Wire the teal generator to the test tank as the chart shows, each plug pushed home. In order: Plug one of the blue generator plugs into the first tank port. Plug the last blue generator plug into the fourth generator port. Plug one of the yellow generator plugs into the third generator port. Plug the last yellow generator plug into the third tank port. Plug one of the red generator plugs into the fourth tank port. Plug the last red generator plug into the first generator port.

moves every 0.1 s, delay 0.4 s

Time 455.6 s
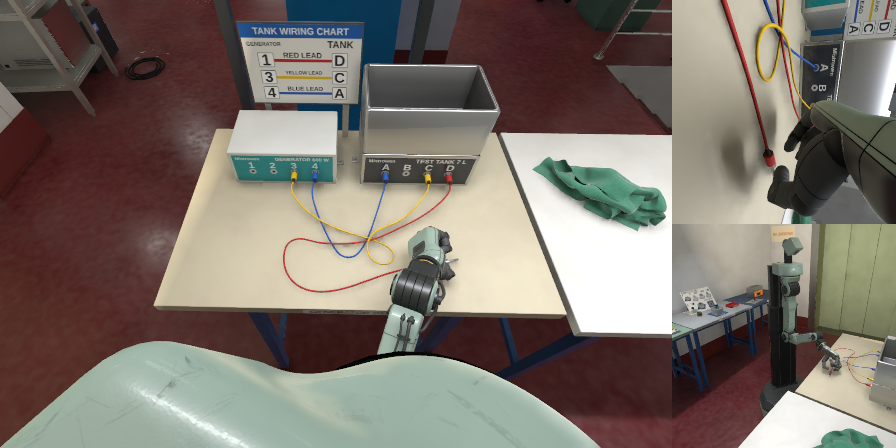C555 R564684349574564520473500596013t522533629i523579631m508553589r487548580e505672233 E539555

R500505500
hold
Rt500502500i500498500
Rt501505500i501495500
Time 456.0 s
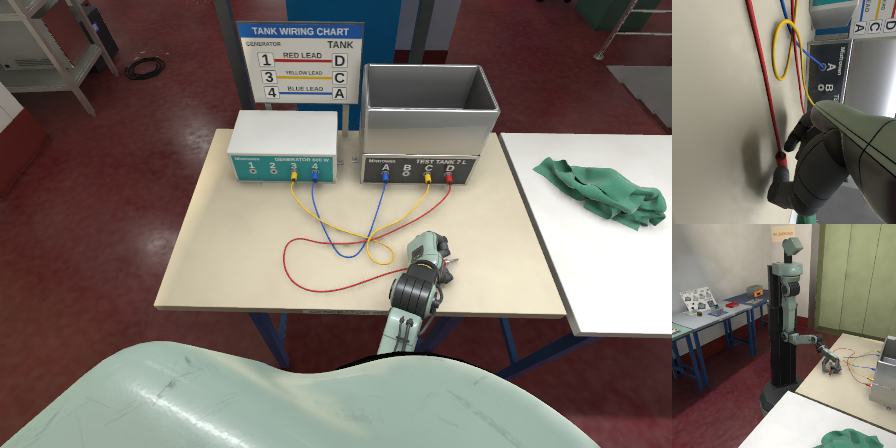C555 R564689349574564520473500596013t522533629i523579631m508553589r487548580e504671231 E539555

hold
R500503500499501500500i501495500
Ri501495500
Rt500501500i501495500
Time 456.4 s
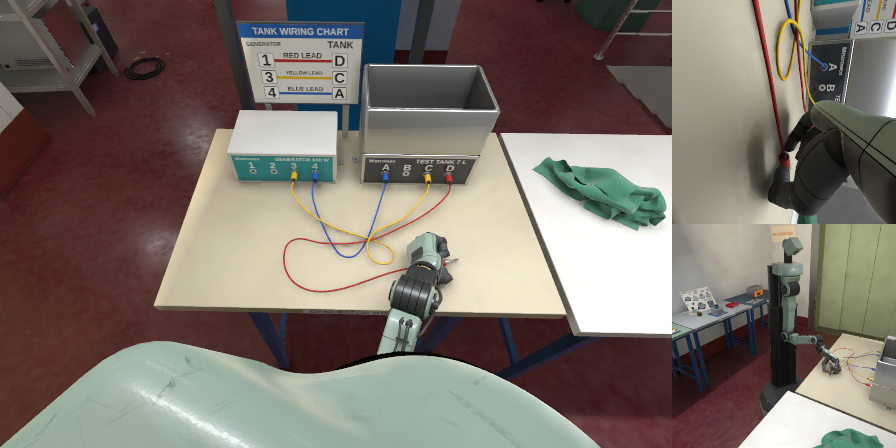C555 R564690350574564521473500596012t522534629i523579630m508553589r487548580e504671231 E539555

Rt500501500i501495500
Rt500502500i501495500
Rt500502500i501495500
Rt500503500i501495500
